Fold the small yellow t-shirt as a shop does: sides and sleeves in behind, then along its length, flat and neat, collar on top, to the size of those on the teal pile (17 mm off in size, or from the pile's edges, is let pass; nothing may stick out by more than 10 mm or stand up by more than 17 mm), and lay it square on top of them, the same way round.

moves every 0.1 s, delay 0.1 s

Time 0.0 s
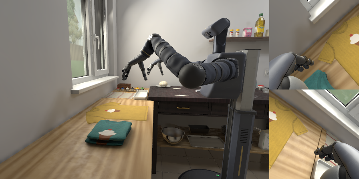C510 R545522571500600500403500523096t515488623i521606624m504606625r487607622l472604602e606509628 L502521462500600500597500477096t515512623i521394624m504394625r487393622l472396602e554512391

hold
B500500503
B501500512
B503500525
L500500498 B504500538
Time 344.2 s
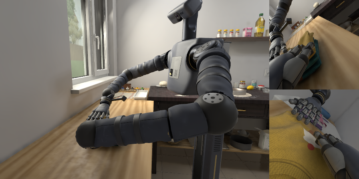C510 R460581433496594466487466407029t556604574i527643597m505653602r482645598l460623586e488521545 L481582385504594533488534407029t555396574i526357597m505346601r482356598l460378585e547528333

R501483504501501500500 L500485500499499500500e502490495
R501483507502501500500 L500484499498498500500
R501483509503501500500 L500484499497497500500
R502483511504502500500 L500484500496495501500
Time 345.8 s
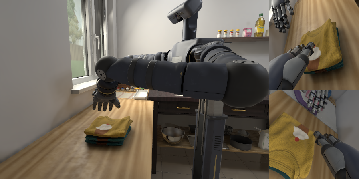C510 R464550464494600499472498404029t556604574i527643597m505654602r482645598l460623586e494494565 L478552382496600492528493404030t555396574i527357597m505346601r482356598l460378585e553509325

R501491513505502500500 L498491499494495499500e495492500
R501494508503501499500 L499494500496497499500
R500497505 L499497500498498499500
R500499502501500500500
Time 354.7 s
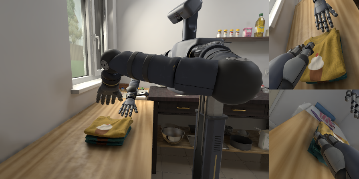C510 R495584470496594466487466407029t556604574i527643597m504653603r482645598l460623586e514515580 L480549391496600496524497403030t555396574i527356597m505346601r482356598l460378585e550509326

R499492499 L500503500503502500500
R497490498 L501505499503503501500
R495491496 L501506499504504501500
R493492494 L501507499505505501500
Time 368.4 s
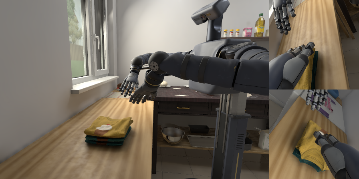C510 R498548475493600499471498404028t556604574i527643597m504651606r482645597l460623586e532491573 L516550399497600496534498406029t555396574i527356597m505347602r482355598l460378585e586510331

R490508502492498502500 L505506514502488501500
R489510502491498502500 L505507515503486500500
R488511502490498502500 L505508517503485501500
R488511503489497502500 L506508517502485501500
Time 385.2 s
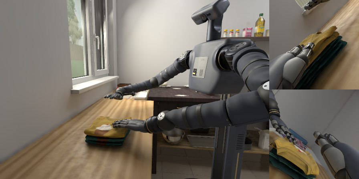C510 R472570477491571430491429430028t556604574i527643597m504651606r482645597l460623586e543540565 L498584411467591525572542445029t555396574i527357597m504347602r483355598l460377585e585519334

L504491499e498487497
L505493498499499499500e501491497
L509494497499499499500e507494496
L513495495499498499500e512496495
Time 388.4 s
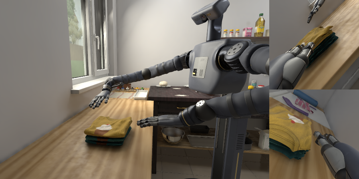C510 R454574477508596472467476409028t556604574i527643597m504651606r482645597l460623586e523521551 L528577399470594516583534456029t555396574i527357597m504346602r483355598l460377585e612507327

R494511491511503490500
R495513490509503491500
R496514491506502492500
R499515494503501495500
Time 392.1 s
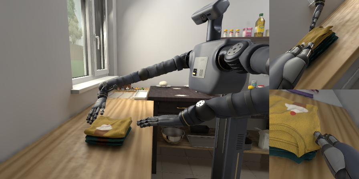C510 R457583464530594483455498411028t556604574i527643597m504651606r482645597l460623586e518521533 L528577399470594516583534456029t555396574i527357597m504346602r483355598l460377585e612507327

R505498490
R506499494500501499500
R506500496
R506500498
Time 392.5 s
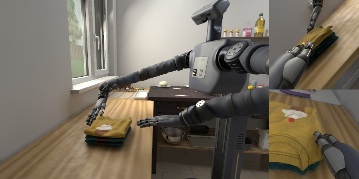C510 R459583460533593481451500413028t556604574i527643597m504651606r482645597l460623586e518521533 L528577399470594516583534456029t555396574i527357597m504346602r483355598l460377585e612507327

R506500498
R505500498
R503500499
R502500500
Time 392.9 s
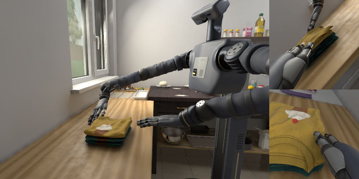C510 R462583459533593481451500413028t556604574i527643597m504651606r482645597l460623586e518521535 L528577399470594516583534456029t555396574i527357597m504346602r483355598l460377585e612507327

hold
hold
R499500501
R498500501
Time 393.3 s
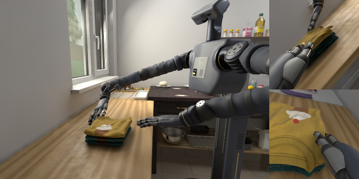C510 R462583459533593481451500413028t556604574i527643597m504651606r482645597l460623586e518521535 L528577399470594516583534456029t555396574i527357597m504346602r483355598l460377585e612507327

R496500500
R494500499
R492499498
R493499497
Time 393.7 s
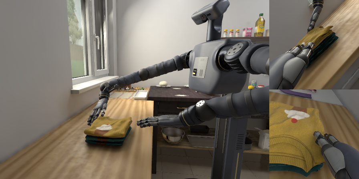C510 R460583459533593481451500413028t556604574i527643597m504651606r482645597l460623586e517521532 L528577399470594516583534456029t555396574i527357597m504346602r483355598l460377585e612507327

R495499495500501500500
R498499492500502499500e498496493
R500499487501504498500
R501499483501506498500
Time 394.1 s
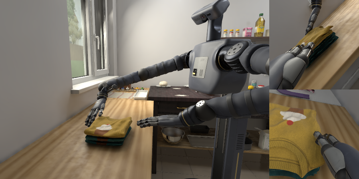C510 R458583456533592481449501414028t556604574i527643597m504651606r482645597l460623586e516520528 L528577399470594516583534456029t555396574i527357597m504346602r483355598l460377585e612507327

R503498481501506498500
R504498484500505498500
R504499489500503499500
R505500494
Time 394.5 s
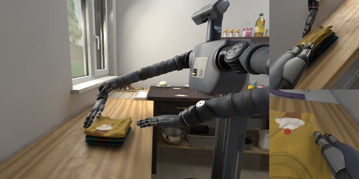C510 R459582449535591479442503418028t556604574i527643597m504651606r482645597l460623586e516520526 L528577399470594516583534456029t555396574i527357597m504346602r483355598l460377585e612507327

R506500496
R506500498
R506500499
R505500499
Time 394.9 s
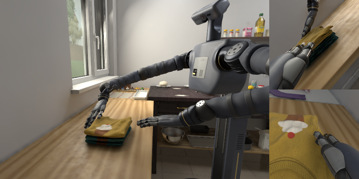C510 R462582447535591479442503419028t556604574i527643597m504651606r482645597l460623586e516520528 L528577399470594516583534456029t555396574i527357597m504346602r483355598l460377585e612507327

R503500499
hold
R501500500
hold
R498500500
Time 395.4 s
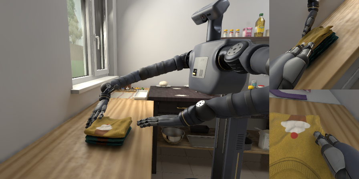C510 R463582447535591479442503419028t556604574i527643597m504651606r482645597l460623586e516520529 L528577399470594516583534456029t555396574i527357597m504346602r483355598l460377585e612507327

R496500501
R493500501
R491500501
R490500501
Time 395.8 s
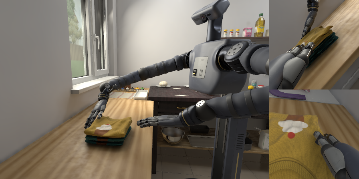C510 R460582447535591479442503419028t556604574i527643597m504651606r482645597l460623586e516520526 L528577399470594516583534456029t555396574i527357597m504346602r483355598l460377585e612507327

R491499501
R492499501
R494500501500500500500
hold
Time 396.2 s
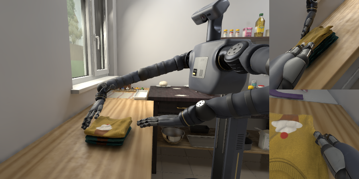C510 R457582448535591479442503419028t556604574i527643597m504651606r482645597l460623586e516520521 L528577399470594516583534456029t555396574i527357597m504346602r483355598l460377585e612507327

hold
hold
R500499500 L500501502
R499498500 L500501503499499499500
R499496501 L501502505
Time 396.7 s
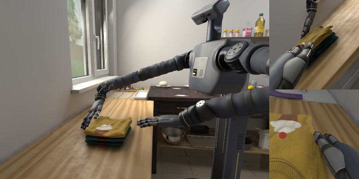C510 R456582448535591479442503419028t556604574i527643597m504651606r482645597l460623586e516520521 L528578399470594516583534456029t555396574i527357597m504346602r483355598l460377585e612508327

R499494501 L501503509499500499500
R498493501500499501500 L500505512
R498491502 L499505514499500498500
R497490502500499502500 L499506515499500497500
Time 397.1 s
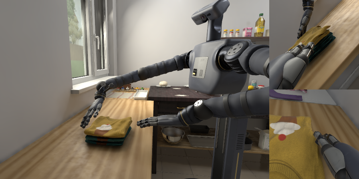C510 R456579448534592479443503418028t556604574i527643597m504651606r482645597l460623586e515518522 L528579403471595515584532456029t555396574i527357597m504346602r483355598l460377585e608512328

R497488503500498502500 L499507517499500498500
R498487504500498503500e498490508 L499508517499500498500
R499487505499498503500 L498507516499500498500
R500489505499497504500 L497507515499500498500
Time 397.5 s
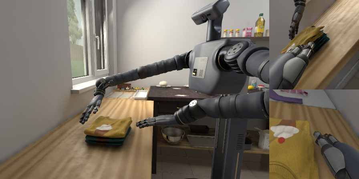C510 R455574449531593480445501417028t556604574i527643597m504651606r482645597l460623586e515515525 L528582410475596513585528456029t555396574i527357597m504346602r483355598l460377585e602518330

R500491506499497504500 L496507514
R500494506498497504500 L496506512499500499500e486509505
R501497507498497504500 L496506510
R503499507498497505500 L495505509
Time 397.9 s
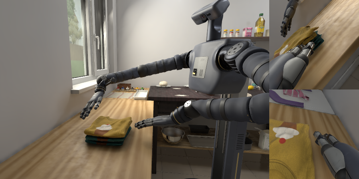C510 R454571452527594479449496414028t556604574i527643597m504651606r482645597l460623586e515515530 L526585416477597512586526456029t555396574i527357597m504346602r483355598l460377585e596523332

R503498508497497506500 L495506509
R504498508496496506500 L494506508
R505499510495496506500 L493505506
R506499511495496507500 L492502504
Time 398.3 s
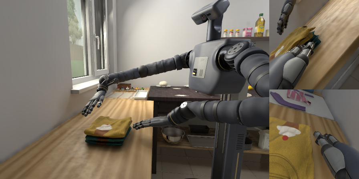C510 R456570455519595476454487412028t556604574i527643597m504651606r482645597l460623586e517517538 L524588420477597512586526455029t555396574i527357597m504346602r483355598l460377585e593527335

R507499511494496507500 L492500503
R508499512493496507500 L493500502
R509499513493496508500 L493500501
R510500514492495508500 L494499501
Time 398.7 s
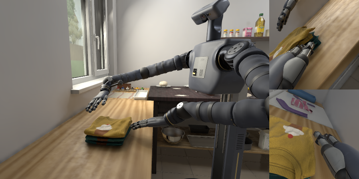C510 R458570460510594468461474412028t556604574i527643597m504651606r482645597l460623586e522521548 L520588421477597512586526456029t555396574i527357597m504346602r483355598l460377585e590528336

R510500514491495508500 L495499502
R511500515490495508500 L496500501
R512500516489495508500e518515520 L497500501
R513501516489496508500 L498500500
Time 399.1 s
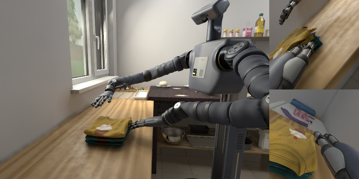C510 R463570466501590456472458414028t556604574i527643597m504651606r482645597l460623586e529528557 L518588421477597512586526455029t555396574i527357597m504346602r483355598l460377585e589528336

R512501516489496508500
R512502516489496507500
R512501515489497506500
R510501513490497505500
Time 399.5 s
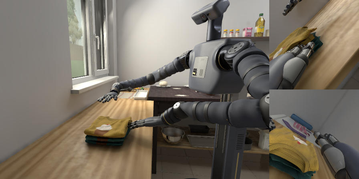C510 R468570472494581442483441421028t556604574i527643597m504651606r482645597l460623586e538536563 L518588421477597512586526455029t555396574i527357597m504346602r483355598l460377585e589528336

R509501511491497505500 L502500500
R507501508493498504500 L504500500
R506501506495499502500 L505500500
R504500504497499501500 L507500500
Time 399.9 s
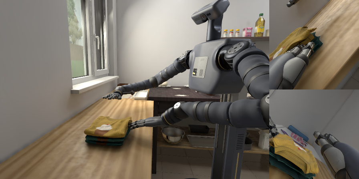C510 R471569476491573432490431428028t556604574i527643597m504651606r482645597l460623586e543540564 L519588421477597512586526455029t555396574i527357597m504346602r483355598l460377585e590528336

R502501503498499501500 L508500500
L508500501
L507500503
L505500505
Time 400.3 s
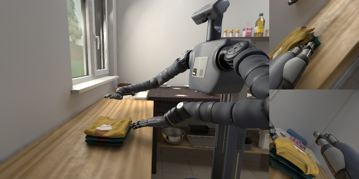C510 R472570477490571430491429430028t556604574i527643597m504651606r482645597l460623586e544541564 L522588421477597512586526455029t555396574i527357597m504346602r483355598l460377585e592528336

R501500500 L503500507
L502500512
L502500516
L502500518
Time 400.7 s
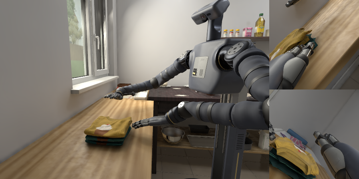C510 R472570477491571430491429430028t556604574i527643597m504651606r482645597l460623586e544541565 L523588425477597512586526456029t555396574i527357597m504346602r483355598l460377585e590532338

L502500517e488509508
L502500513
L500500508
L499500505
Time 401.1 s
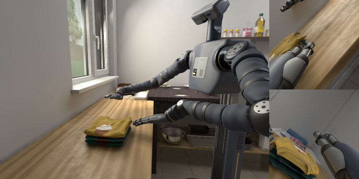C510 R472570477491571430491429430028t556604574i527643597m504651606r482645597l460623586e544541565 L524588432477597512586526456029t555396574i527357597m504346602r483355598l460377585e586535341

L497500503
L495500503
L494500503
L493500502
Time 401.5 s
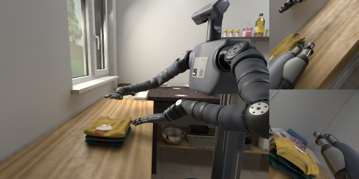C510 R472570477491571430491429430028t556604574i527643597m504651606r482645597l460623586e544541565 L523588433477597512586526455029t555396574i527357597m504346602r483355598l460377585e584536342

L493500501
L495500501
L496500501
L497500501
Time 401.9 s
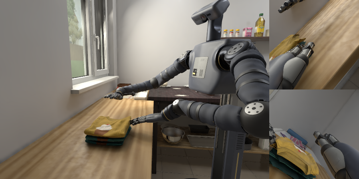C510 R472570477491571430491429430028t556604574i527643597m504651606r482645597l460623586e544541565 L520589434477597512586526455029t555396574i527357597m504347602r483355598l460377585e582536343

L498500500
L499500500
hold
Lm499500501
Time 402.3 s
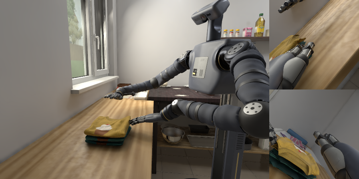C510 R472570477491571430491429430028t556604574i527643597m504651606r482645597l460623586e544541565 L519589434477597512586526455029t555396574i527357597m505346602r483355598l460377585e582536343

hold
L501500500
L503499500m500499499
L505499499m500499498
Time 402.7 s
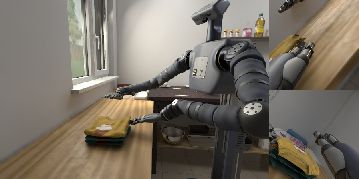C510 R472570477491571430491429430028t556604574i527643597m504651606r482645597l460623586e544541565 L520588434477597512586526455030t555396574i527357597m504346602r483355598l460377585e582536343

L507499499
L508499499m500499498
L508499499m500499498
L508499499m500498497
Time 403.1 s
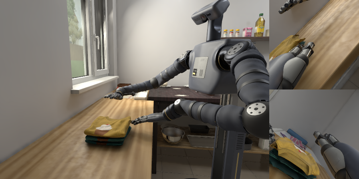C510 R472570477491571430491429430028t556604574i527643597m504651606r482645597l460623586e544541565 L523588434477597512586526456029t555396574i527357597m504348604r483355598l460377585e584536342

L507500499
L505500499m500497497
L504499500
Lm500497496
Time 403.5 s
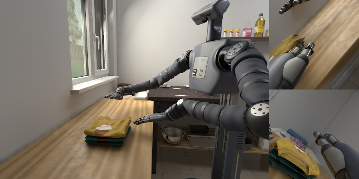C510 R472570477491571430491429430028t556604574i527643597m504651606r482645597l460623586e544541565 L525588433477597512586526456029t555396574i527357597m504347603r483355598l460377585e586536341

L501500500
Lm500500499
Lm500501501
hold
Le506506502
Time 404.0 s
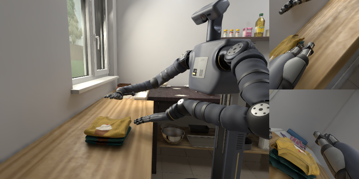C510 R472570477491571430491429430028t556604574i527643597m504651606r482645597l460623586e544541565 L526588433477597512586526455030t555396574i527357597m504346601r483355598l460377585e586536341

Le515515505
Le520520507
L500500500e520521509
Le520520510
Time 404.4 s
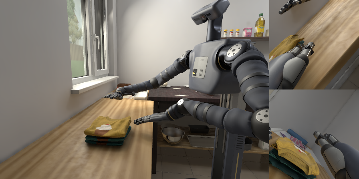C510 R472570477491571430491429430028t556604574i527643597m504651606r482645597l460623586e544541565 L526588433477597512586526455029t555396574i527357597m504347602r483355598l460377585e593543344

Le521520512
Le521521514
Le521521516
Le521521518
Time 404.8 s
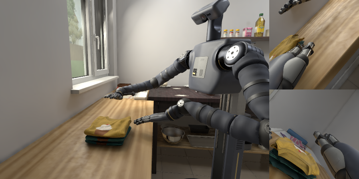C510 R472570477491571430491429430028t556604574i527643597m504651606r482645597l460623586e544541565 L525588433477597512586526455029t555396574i527357597m504347602r483355598l460377585e602552350

Le522521520
Le522521522
L500499500e517516519
L500498500e508507510
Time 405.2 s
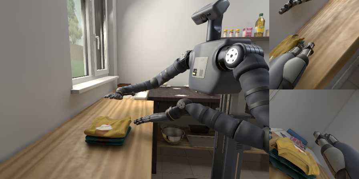C510 R472570477491571430491429430028t556604574i527643597m504651606r482645597l460623586e544541565 L526588433477597512586526456029t555396574i527357597m504347602r483355598l460377585e611560358

L500497500
L500495500
L499493499501501501500
L498491498501502502500
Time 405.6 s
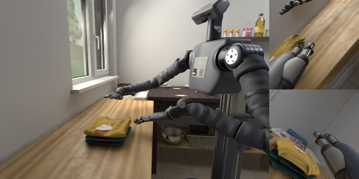C510 R472570477491571430491429430028t556604574i527643597m504651606r482645597l460623586e544541565 L525586433477596512586526455029t555396574i527357597m504347602r483355598l460377585e611560358

L497490497501503502500
L495490497501504502500
L489491495502505503500
L481492493503507504500
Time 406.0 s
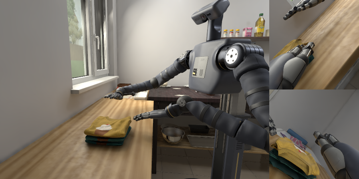C510 R472570477491571430491429430028t556604574i527643597m504651606r482645597l460623586e544541565 L523582432474595515582530451029t555396574i527357597m504347602r483355598l460377585e609556354

L477494492503508505500
L475496492503509505500
L476500493503508504500
L476504493503507503500
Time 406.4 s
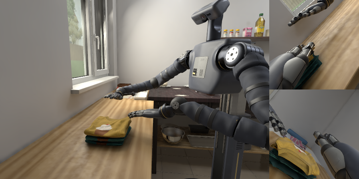C510 R472570477491571430491429430028t556604574i527643597m504651606r482645597l460623586e544541565 L513580429470593522573537443029t555396574i527357597m504347602r483355598l460377585e601550348

L480507495503506503500
L484509495502505502500
L491510497501503501500
L496510499
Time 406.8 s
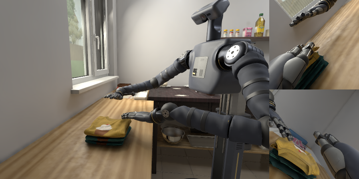C510 R472570477491571430491429430028t556604574i527643597m504651606r482645597l460623586e544541565 L505583427469591528567541439029t555396574i527357597m504347602r483355598l460377585e595546346

L500510501
L501509501
L501509500
L500508500
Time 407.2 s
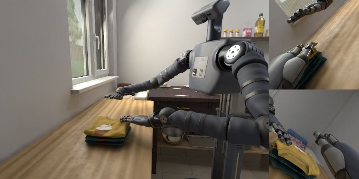C510 R472570477491571430491429430028t556604574i527643597m504651606r482645597l460623586e544541565 L505587427469591528567542439029t555396574i527357597m504347602r483355598l460377585e595547346

L500507500
L500506500
L500505500500500500500r499500500
hold
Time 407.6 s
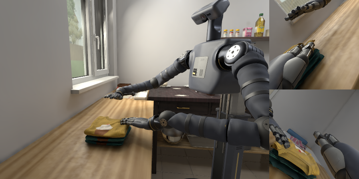C510 R472570477491571430491429430028t556604574i527643597m504651606r482645597l460623586e544541565 L505590427469591528567542439030t555396574i527356597m504346602r483355597l460377585e595547347

L500502500
hold
hold
Lr500501501
hold
hold
Lm501501501
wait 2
L501500500r499502501l499500500
L501499499m500501501
